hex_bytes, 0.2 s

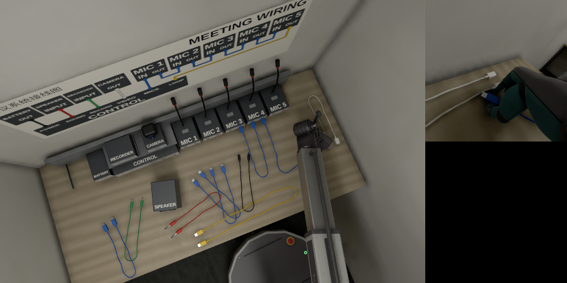R 502 1388 275, 18 94 28, 80 3 -60, 13, tips 15 25 122, 15 70 123, 6 37 86, -9 31 78, -19 32 70. Base. Camera 1404, 0 98 18, 100 0 0

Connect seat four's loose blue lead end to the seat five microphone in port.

800800800800800800E6480182F7FF8007B07F6800800800800800800800800800800800800
